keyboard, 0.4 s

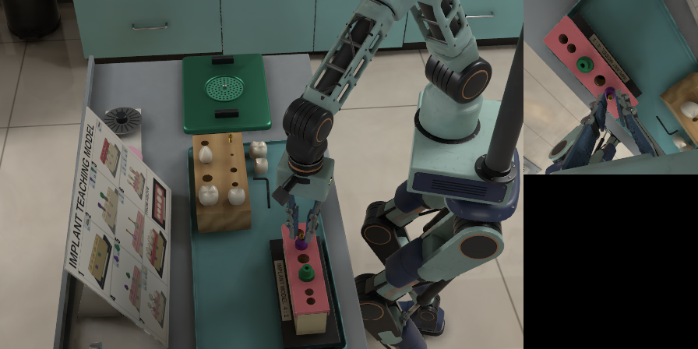R 76 1179 1019, -1 100 -1, -95 0 32, 19. Camera 1318, 0 71 71, 100 0 0

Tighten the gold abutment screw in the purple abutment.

> q47
